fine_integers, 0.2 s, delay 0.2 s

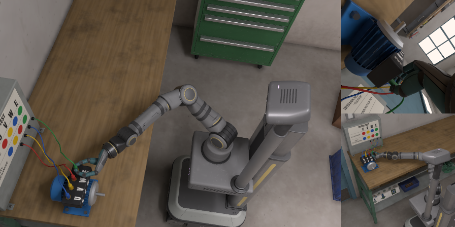R 614 315 162, 96 29 5, -29 96 -1, 9, tips 12 27 104, 20 48 105, 6 48 105. Base. Camera 318 751 1285, -1 -55 -84, -99 -12 9
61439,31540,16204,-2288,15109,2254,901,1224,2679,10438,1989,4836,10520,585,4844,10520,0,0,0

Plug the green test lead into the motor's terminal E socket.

61888,31513,18788,-2334,15527,2229,1535,1181,2357,10448,2017,5178,10538,612,5177,10546,-4,-1,-2
